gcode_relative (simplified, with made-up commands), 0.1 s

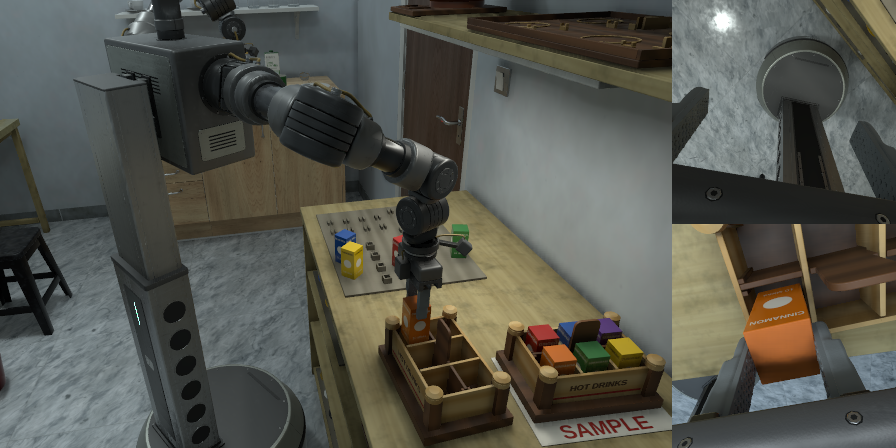R 151 -666 166, 0 0 -100, -49 -87 0, 42. L 338 190 417, 0 0 -100, 0 -100 0, 110. Base. Camera -519 -1152 770, 61 65 -46, 72 -69 -2

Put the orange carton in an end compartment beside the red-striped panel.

T1 G91 G1 X0.1 Y-0.3 Z-8.3 A0.0 B0.0 C0.0 S32.8
